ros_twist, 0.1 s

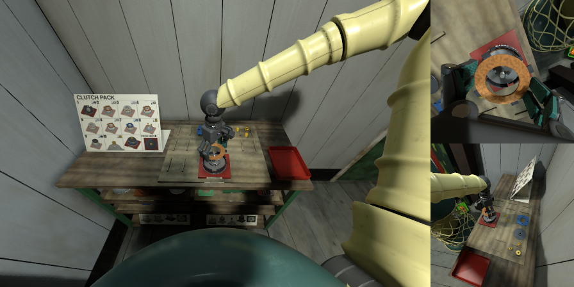R 555 -42 927, 1 0 -100, -65 76 0, 98. Base. Head -5 45. Camera 131 -9 1395, 71 -7 -71, -9 -100 0

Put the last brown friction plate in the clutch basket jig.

twist: {linear: {x: 0.000, y: 0.000, z: 0.000}, angular: {x: 0.00, y: 0.00, z: 0.00}}
gripper: {position: 0.094}
cmd_vel: {linear: {x: 0.000, y: 0.000}, angular: {z: 0.00}}
head: {pan: 0.00, tilt: 0.00}
